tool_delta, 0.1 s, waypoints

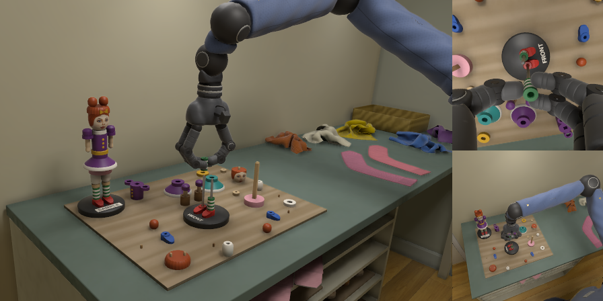R -32 339 954, -1 100 -1, -87 -2 -49, 5, tips 0 -15 158, 15 13 160, -15 12 160. Camera 488, 2 30 95, 100 -6 0

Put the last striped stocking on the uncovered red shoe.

R500499508499501500495t500501499i500497499m500498499
